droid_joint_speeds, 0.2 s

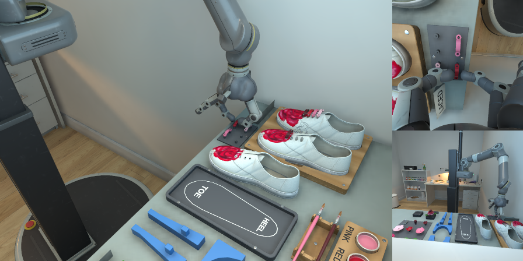R joints 21 68 -36 93 47 46 159, 440 -423 22, 0 0 -100, -18 98 0, 12, tips 0 -18 158, 30 124 157, 0 16 160, -30 122 159. Torso joints 847. Base. Camera -174 -943 645, 50 59 -63, 73 -68 -5

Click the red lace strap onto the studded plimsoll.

[0.00, 0.00, 0.00, 0.00, 0.00, 0.00, 0.00, 0.98, 0.000, 0.024, -0.001, 0.000, 0.000, 0.000, 0.000, -0.022, 0.001, 0.000, -0.005, 0.005, 0.000, 0.000, 0.000, 0.00]
